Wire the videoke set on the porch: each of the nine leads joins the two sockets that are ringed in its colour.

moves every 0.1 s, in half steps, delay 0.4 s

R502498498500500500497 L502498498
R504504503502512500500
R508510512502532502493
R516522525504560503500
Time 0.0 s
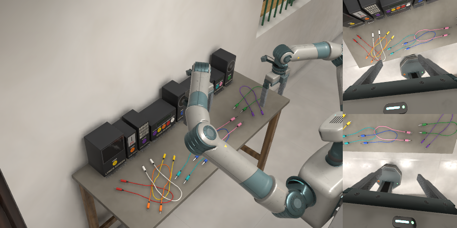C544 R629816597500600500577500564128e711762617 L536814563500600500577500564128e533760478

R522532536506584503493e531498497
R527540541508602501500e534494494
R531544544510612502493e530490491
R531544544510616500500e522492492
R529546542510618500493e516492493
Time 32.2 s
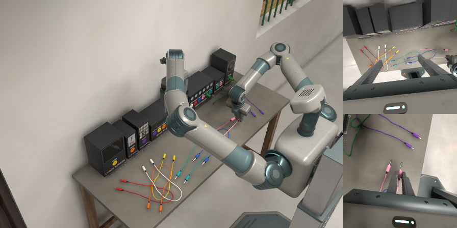C544 R606884635521594527579500439014e653794669 L510814585500600500569500573128e516760501

R423334474511446498500e478390429
R421332474511446498500e485392426
R422332472510446500500e491398427
R422334472510446500500e498400422
R420334471510446502500e499412427
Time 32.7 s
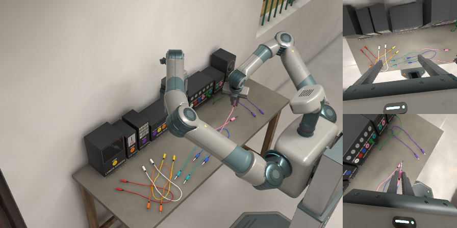C544 R594854632513592536594500466013e649774659 L509814585500600500569500573128e516760501

R420332471510446502500e496430432
R420332471510446502500e490446441
R422332472509446504500e493448438
R422332472509446504500e496442430
R422332470509446506500e494448432
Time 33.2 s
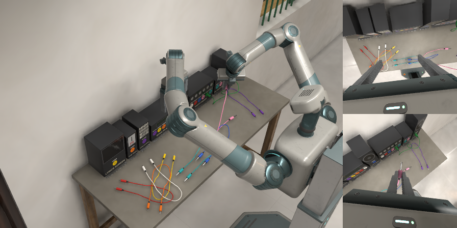C544 R576818626497589545600500507013e648752644 L509814585500600500569500573128e516760501

R422330470511446506500e483460436
R422332470511446508500e475470438
R429338479509448508500e472478444
R467372516505456505500
R510418557502468502500
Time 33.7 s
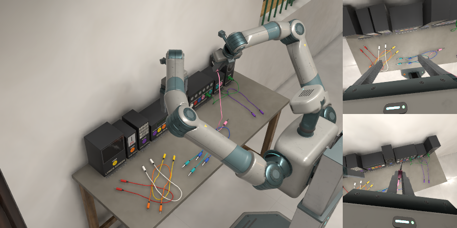C544 R559784620479587545590500543013e647740631 L509814585500600500569500573128e516760501

R547496590498480500500
R565564603494490497500
R567614602495496495500
R564638593493500493500e567570610
R562646586493500493500
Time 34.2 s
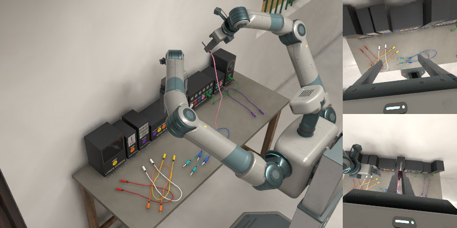C544 R548755619462584539571500570013e645736623 L509814585500600500569500573128e516760501

R564646585493500493500
R564646587495500493500
R565648589495500493500
R563648589495500493500
R564648587495500495500
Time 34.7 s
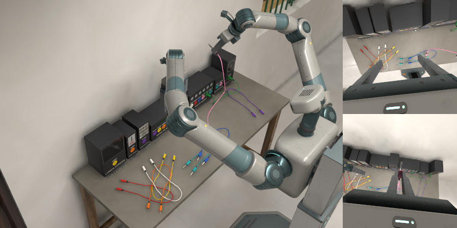C544 R559772637462586535568500573013e659747644 L510814586500600500569500573128e516760501

R562646586495500495500
R562646586495500495500
R562646586495500495500
R562646586495500493500
R562648586495500493500e563590532
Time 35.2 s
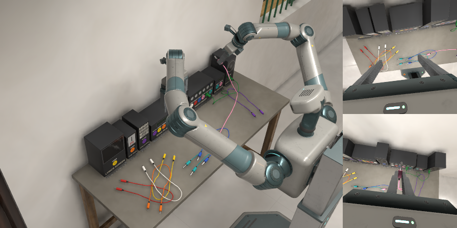C544 R572805657466589532568500573013e673765662 L510814585500600500569500573128e516760501

R562646586495500493500e562584526
R562646586495500495500e557584521
R562644586495502495500e556582516
R561646588495502495500e553576512
R559646588497500495500
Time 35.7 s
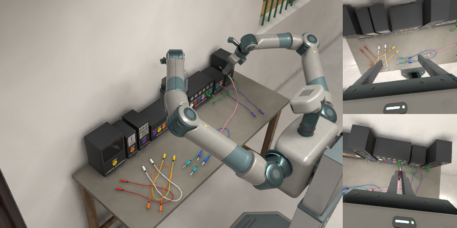C544 R584835675470591528568500573013e687785672 L510814585500600500569500573128e516760501

R545644585497500495500
R528640580
R507618564
R491588547500500498500
R487550526
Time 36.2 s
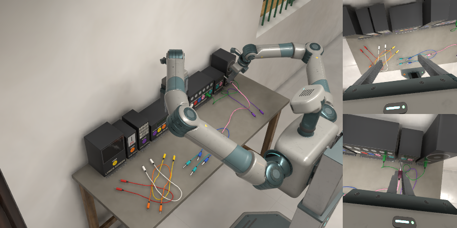C544 R595862692473593525568500573013e699801675 L510814586500600500569500573128e516760501

R490522510
hold
hold
hold
hold
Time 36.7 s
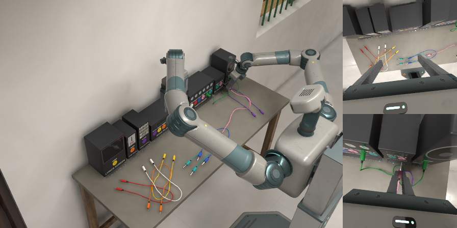C544 R598888707475594523568500573013e698811676 L510814586500600500569500573128e516760501

hold
hold
R499496496
hold
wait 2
R515496482
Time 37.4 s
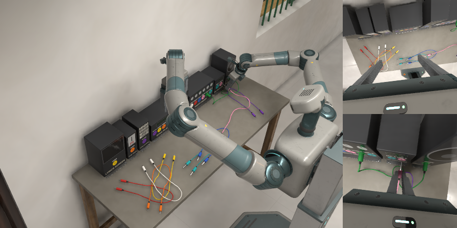C544 R597889707475594523568500573013e697812676 L510814586500600500569500573128e516760501

R535496466
R559496442
R577496424e580496486
R589496413
R594502409
R584522418
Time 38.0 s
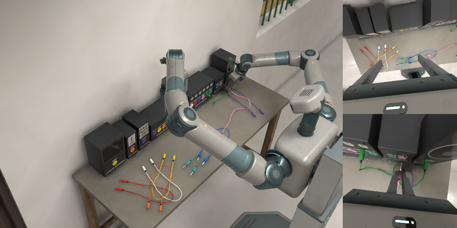C544 R599889705475594523568500573013e699812676 L510814586500600500569500573128e516760501

R572546430
R547556452
R525552472500500500517
R510536488
hold
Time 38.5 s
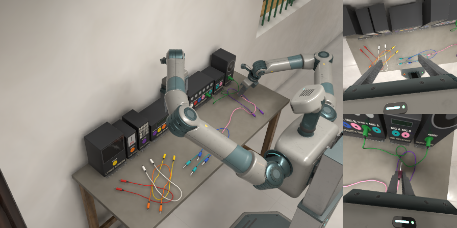C544 R616889690475594524568500573013e717813673 L510814585500600500569500573128e516760501

hold
R501498496
R503486494
R505470493500500500504
R505450493
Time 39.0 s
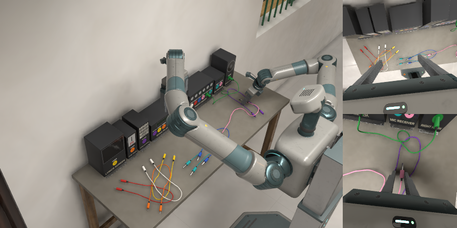C544 R622898684475594524568500573030e722817671 L510814586500600500569500573128e516760501

R508440491
R508442491
R505454493e500482498
R503470494
hold
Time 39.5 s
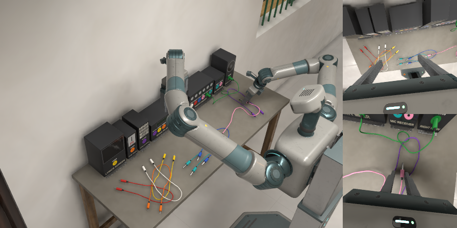C544 R622895683475594524568500573034e723816671 L510814586500600500569500573128e516760501

hold
hold
hold
R512498514500490500500
R521498530500480500500
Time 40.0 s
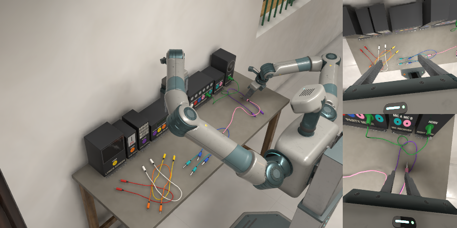C544 R623887682475594524568500573034e725813670 L510814586500600500569500573128e516760501

R527500541500474500500
R525500539500476500500
R518500526500482500500
hold
hold
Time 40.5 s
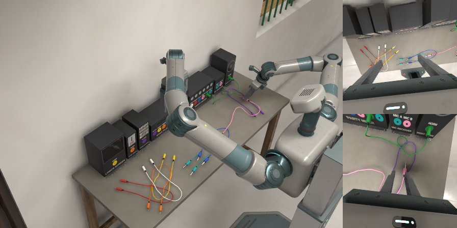C544 R625887685473594522564500577034e727813669 L510814586500600500569500573128e516760501

R500496500
hold
hold
R496510499500506498495
R494524501499512496491
R490540500497518495500
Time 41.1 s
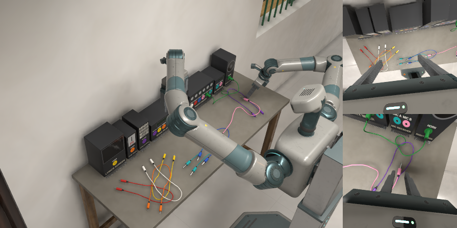C544 R628887690471594519556500583034e731814667 L510814586500600500569500573128e516760501

R490548500497518495500
R494546501498514498500
R496540497
R500524498
R501512496
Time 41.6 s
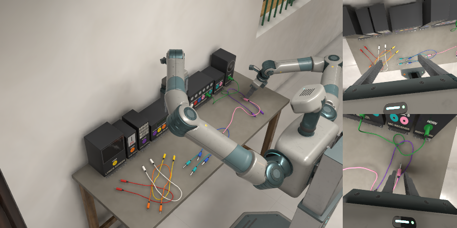C544 R627891690475595519561500579025e728815669 L510814586500600500569500573128e516760501

hold
R500498498500500500475
hold
hold
hold
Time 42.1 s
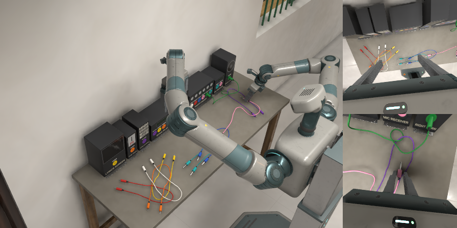C544 R626898690476595520565500576025e725817670 L510814586500600500569500573128e516760501

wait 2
R498466498
R498432498e502476498
R495386493e500462498
R492356486e492450499
R482336476
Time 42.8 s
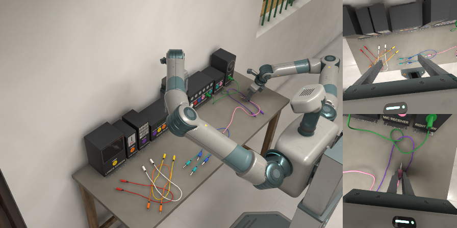C544 R626898691476595520565500576013e725817670 L510814586500600500569500573128e516760501

R474330467
R465328457
R462328452500502498500
R460330450e438418505
R460330450e435412500
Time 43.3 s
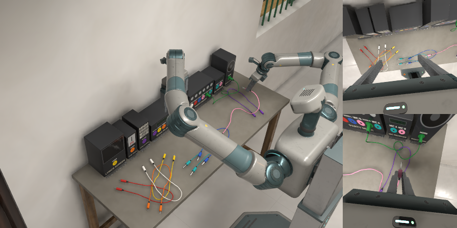C544 R624873689476595520565500576013e726810669 L510814586500600500569500573128e516760501

R458330450e432408496
R458330450e428408491
R458330450e425406486
R458330450498500500500e424404480
R459330448e422402472
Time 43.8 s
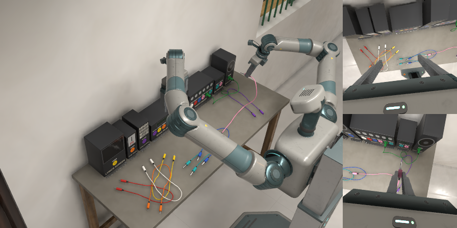C544 R616839680477595521565500576013e716795670 L510814586500600500569500573128e516760501

R461328448500502500500e419400465
R461330448500502498500e421394453
R458330450e428380436
R458330450e436370417
R460330450e433374409
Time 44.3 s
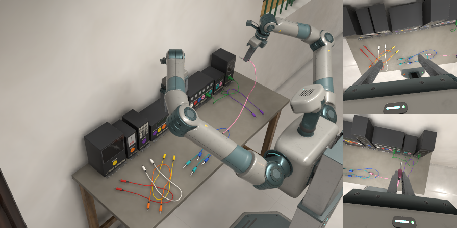C544 R608805671477595520566500576013e702776667 L510814586500600500569500573128e516760501

R460328450e431380398
R463342457e426400403
R479410494504502503500
R496494534503502505500
R509580563505502505500
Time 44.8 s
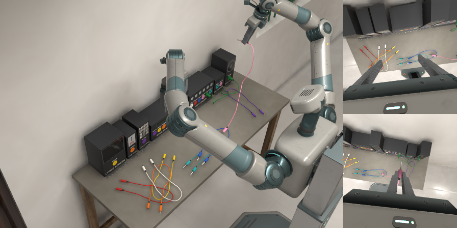C544 R599771661478596519566500575013e689752654 L510814585500600500569500573128e516760501

R514630570e553572569
R515658564503500505500e558580572
R512664555e557584567
R511668551501500504500e552586562
R509668550501502504500e544596561
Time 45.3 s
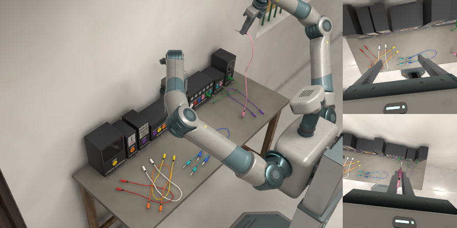C544 R596764663477595522567499574013e683743645 L509814585500600500569500573128e516760501

R509670552
R509668552504500503500
R509668552504500503500
R511666551503500505500e532588538
R511666551e528584534
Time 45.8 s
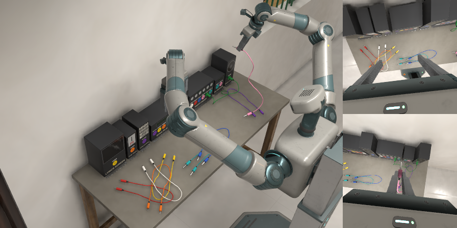C544 R598797676475594523567500574013e695760659 L510814585500600500569500573128e516760501

R511666551503500505500e525582529
R509668552e518580526
R509668552504500503500e514580523
R509668552504500503500e511576520
R509666552504502503500
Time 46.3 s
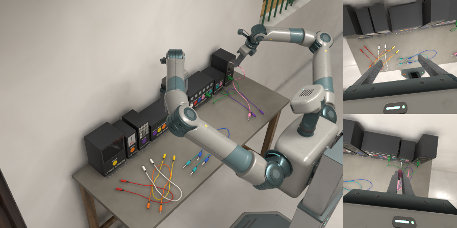C544 R600832687473593525568500574013e702779668 L510814586500600500569500573128e516760501

R499660553503502505500
R488650553
R482624545
R477590536
R482552521
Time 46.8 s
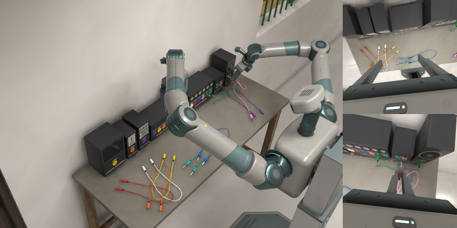C544 R601866698471592527568500573013e705794673 L510814586500600500569500573128e516760501

hold
hold
hold
hold
hold
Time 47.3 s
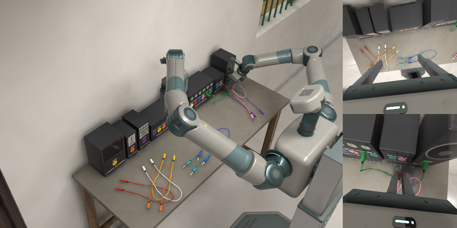C544 R598887706470591527568500573013e700805675 L510814586500600500569500573128e516760501

R495496503
R493496507e484494501
R488496512
R485496514
R483498515
R481498515
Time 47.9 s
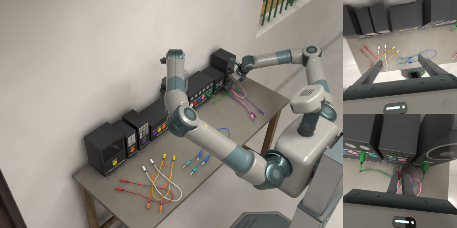C544 R597888707470591528568500573013e699806676 L510814586500600500569500573128e516760501

R481498517
R478496518502500500500
R476496522
R476496522
R473498524
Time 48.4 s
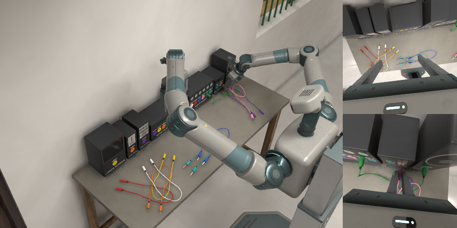C544 R594888710470592527568500573013e696805676 L510814586500600500569500573128e516760501

R473498524
R478498518
R483498517
R492498509
R502498498
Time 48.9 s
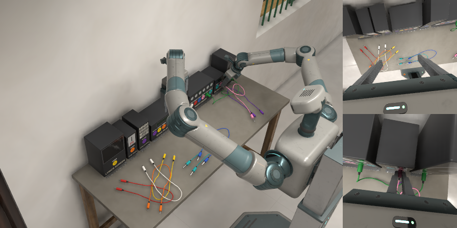C544 R590888713472592527568500573013e691805676 L510814585500600500569500573128e516760501

R505498497
hold
R501496496
hold
hold
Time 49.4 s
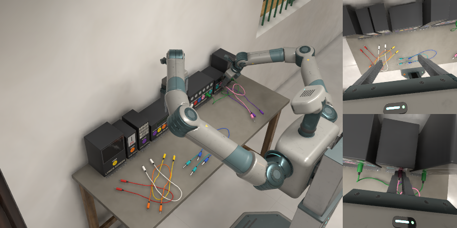C544 R590888713472592527568500573013e690805676 L510814586500600500569500573128e516760502

hold
R501496496502500502512
hold
hold
R502498498500500500500
R505486495500502500500
